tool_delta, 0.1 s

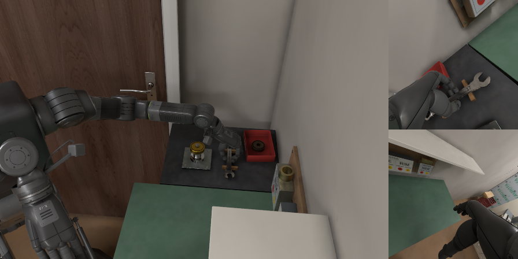R -252 681 380, 0 100 0, 57 0 -82, 96, tips 15 -12 123, 21 106 124, 4 106 125, -13 107 122, -28 104 102. L 141 1037 968, 0 100 -1, -100 0 9, 16, tips 15 -30 124, 24 -61 126, 7 -61 126, -10 -40 66, -22 -39 60. Base. Camera 1059, 0 68 74, 100 0 0

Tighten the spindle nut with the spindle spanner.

R500500500 L500500500500500500497t499500500i500502499m500501500r500500499l500500500
